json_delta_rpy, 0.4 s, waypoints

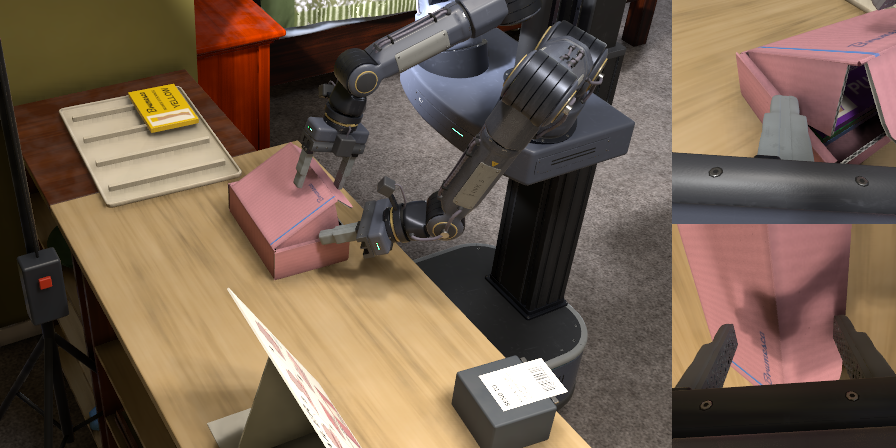R 500 77 847, 30 -2 -95, -95 5 -30, 77. L 534 171 793, 72 -58 -38, -63 -78 0, 0. Base. Camera 1226 1353 1870, -41 -68 -61, -87 49 4

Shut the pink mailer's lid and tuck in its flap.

{"right": {"position": {"x": -1.7, "y": -0.2, "z": 9.1}, "rotation": {"roll": 0.1, "pitch": -2.6, "yaw": 0.0}, "grip": 0.57}, "left": {"position": {"x": -0.4, "y": -0.2, "z": -3.1}, "rotation": {"roll": 0.5, "pitch": 0.4, "yaw": 0.3}}, "base": {"forward": 0.1, "left": -0.1, "turn_left": 0.0}}
